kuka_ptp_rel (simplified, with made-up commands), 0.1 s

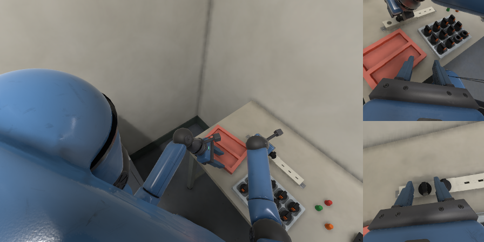R joints -27 26 62 -35 -58 -126, 683 -24 836, 67 -19 -71, -27 -96 0, 53. L joints 7 -12 120 42 -85 120, 438 108 897, 39 -62 -68, -85 -53 0, 49. Torso joints 686. Base. Camera 88 46 1603, 47 37 -80, 62 -78 0

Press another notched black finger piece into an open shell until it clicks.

R: PTP_REL {A1 0.06, A2 0.16, A3 -0.82, A4 -0.22, A5 0.57, A6 0.39}
R: GRIP(19.6)
